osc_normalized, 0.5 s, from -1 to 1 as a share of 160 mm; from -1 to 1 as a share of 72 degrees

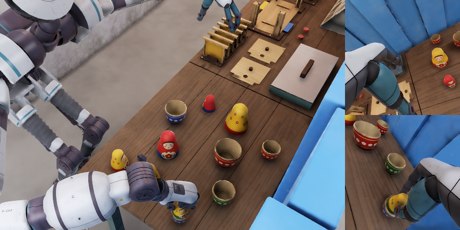R 804 -220 93, 0 1 -100, 83 56 0, 17, tips 22 30 153, 23 79 155, 9 55 80. L 614 426 341, 0 0 -100, -100 0 0, 119, tips 21 13 152, 30 -130 154, 6 -130 154. Camera 1009 -664 1135, -31 57 -77, 88 48 0

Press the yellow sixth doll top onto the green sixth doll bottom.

[0.003, -0.002, -0.036, 0.000, 0.000, 0.000, 0.68, 0.001, -0.053, 0.010, -0.006, 0.058, 0.012, 0.000, 0.000, 0.000, 0.000, 0.000, 0.000, 0.000, 0.000, 0.000, -1.00, 0.000, 0.000, 0.000, 0.000, 0.000, 0.000, 0.000, 0.000, 0.000]
